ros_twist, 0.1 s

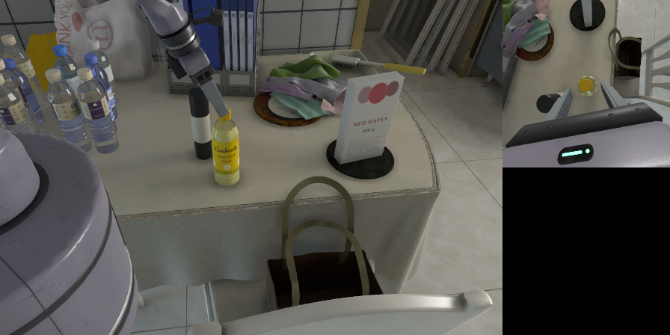R 495 21 1005, 33 -18 -93, -47 -88 0, 66. Camera -29 -483 1450, 59 46 -66, 61 -79 0

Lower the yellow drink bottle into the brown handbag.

twist: {linear: {x: 0.033, y: -0.022, z: -0.101}, angular: {x: 0.00, y: 0.00, z: 0.00}}
gripper: {position: 0.066}
